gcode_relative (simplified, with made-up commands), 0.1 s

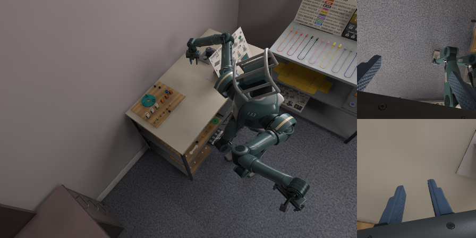R -31 -704 136, 0 0 -100, -65 76 -1, 37. L 314 475 379, 0 0 -100, 0 -100 0, 110. Base. Camera 705 457 1548, -19 -49 -85, -80 58 -15

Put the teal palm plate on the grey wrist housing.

M100 (base) 23.4 5.3 1.0
